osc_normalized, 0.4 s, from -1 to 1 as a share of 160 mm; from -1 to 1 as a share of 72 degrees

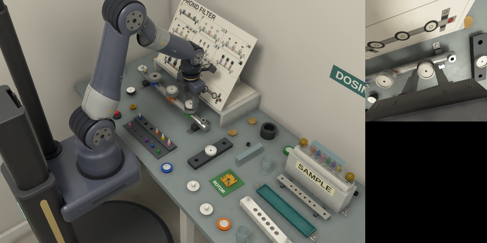R 461 13 895, 0 -1 -100, 0 -100 1, 41. Base. Camera -233 -850 1892, 43 57 -70, 79 -61 -1

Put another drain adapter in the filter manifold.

[0.000, -0.002, -0.034, 0.000, 0.000, 0.000, 0.30, 0.000, 0.000, 0.000]
